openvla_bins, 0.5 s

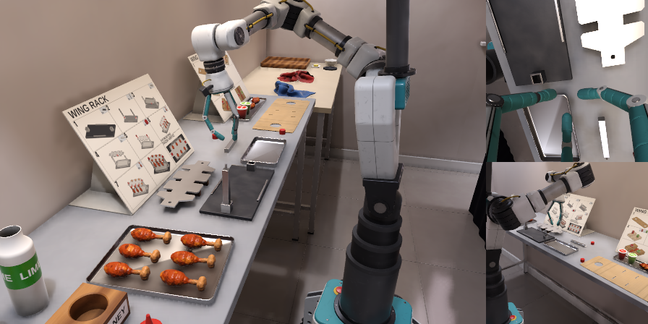R -40 -83 1199, 19 88 44, -56 -27 78, 35, tips 0 -24 199, 21 12 199, -20 12 199. Base. Camera 1399, 0 -90 -43

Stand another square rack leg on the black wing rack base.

129 110 241 115 33 108 51 128 128 128 128 128 128 128 128 128 128 128 128
